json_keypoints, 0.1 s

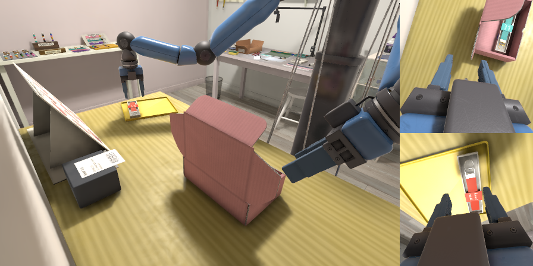R 512 -608 94, -1 1 -100, 91 -41 -1, 62. L 654 196 240, 17 -58 -79, -99 -9 -14, 50. Base. Camera 972 285 467, -60 -61 -51, -72 70 2
{"right": {"points": [512.4, -609.1, 214.2, 474.5, -591.3, 94.5, 549.1, -624.8, 93.8]}, "left": {"points": [633.6, 266.0, 334.8, 619.6, 192.8, 234.5, 688.8, 199.3, 244.6]}, "base": [0.0, 0.0, 0.000]}

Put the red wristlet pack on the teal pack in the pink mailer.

{"right": {"points": [513.1, -634.0, 192.9, 475.4, -617.2, 73.0, 550.0, -650.6, 72.7]}, "left": {"points": [633.4, 266.5, 334.8, 619.4, 193.2, 234.5, 688.6, 199.8, 244.6]}}
